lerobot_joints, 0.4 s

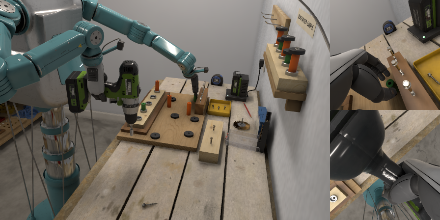R joints 55 57 -50 129 84 -99 148, 346 -183 257, -8 73 -68, 7 -67 -74, 0, tips 15 58 109, 21 44 88, 5 37 78. L joints 66 22 -82 43 37 -83 131, 592 368 74, 20 3 -98, 11 -99 0, 29, tips 15 -25 124, 21 -69 125, 4 -69 125. Torso joints 446. Base. Camera 748 -1034 648, -20 88 -44, 97 24 3
{"right_j1.pos": 54.5, "right_j2.pos": 56.8, "right_j3.pos": -49.8, "right_j4.pos": 128.5, "right_j5.pos": 84.4, "right_j6.pos": -98.8, "right_j7.pos": 147.8, "right_grip.pos": 0, "right_thumb_x.pos": 14.5, "right_thumb_y.pos": 58.5, "right_thumb_z.pos": 108.8, "right_index_x.pos": 20.9, "right_index_y.pos": 44.3, "right_index_z.pos": 87.9, "right_middle_x.pos": 4.9, "right_middle_y.pos": 37.1, "right_middle_z.pos": 78.4, "left_j1.pos": 66.1, "left_j2.pos": 22.3, "left_j3.pos": -81.8, "left_j4.pos": 43.1, "left_j5.pos": 36.7, "left_j6.pos": -83.0, "left_j7.pos": 131.1, "left_grip.pos": 30, "left_thumb_x.pos": 14.6, "left_thumb_y.pos": -24.8, "left_thumb_z.pos": 124.3, "left_index_x.pos": 20.8, "left_index_y.pos": -68.5, "left_index_z.pos": 125.4, "left_middle_x.pos": 3.6, "left_middle_y.pos": -69.2, "left_middle_z.pos": 125.3, "t1.pos": 445.6, "forward.pos": 0.0, "left.pos": 0.0, "turn_left.pos": 0.0}

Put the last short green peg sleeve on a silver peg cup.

{"right_j1.pos": 55.3, "right_j2.pos": 56.8, "right_j3.pos": -49.9, "right_j4.pos": 129.6, "right_j5.pos": 83.7, "right_j6.pos": -99.6, "right_j7.pos": 148.7, "right_grip.pos": 0, "right_thumb_x.pos": 20.3, "right_thumb_y.pos": 89.9, "right_thumb_z.pos": 80.5, "right_index_x.pos": 19.1, "right_index_y.pos": 32.6, "right_index_z.pos": 74.8, "right_middle_x.pos": 5.7, "right_middle_y.pos": 34.9, "right_middle_z.pos": 68.7, "left_j1.pos": 64.8, "left_j2.pos": 20.2, "left_j3.pos": -81.7, "left_j4.pos": 38.6, "left_j5.pos": 36.0, "left_j6.pos": -79.8, "left_j7.pos": 130.5, "left_grip.pos": 30, "left_thumb_x.pos": 14.8, "left_thumb_y.pos": -24.3, "left_thumb_z.pos": 124.3, "left_index_x.pos": 20.7, "left_index_y.pos": -68.6, "left_index_z.pos": 125.3, "left_middle_x.pos": 3.7, "left_middle_y.pos": -69.3, "left_middle_z.pos": 125.2, "t1.pos": 446.0, "forward.pos": 0.0, "left.pos": 0.1, "turn_left.pos": 0.0}
